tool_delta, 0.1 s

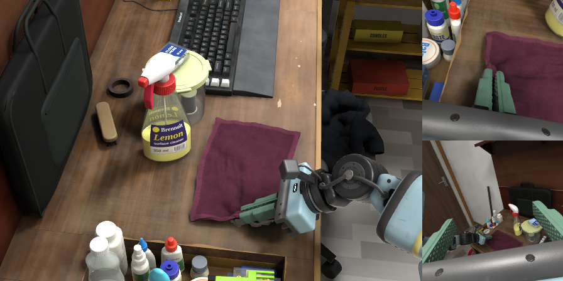R 368 346 1056, -78 7 -62, -62 2 78, 110. L 66 832 640, -79 60 14, 19 2 98, 4. Camera 852, 0 71 70, 100 0 0

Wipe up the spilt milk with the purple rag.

R500500500 L510484512500500500496
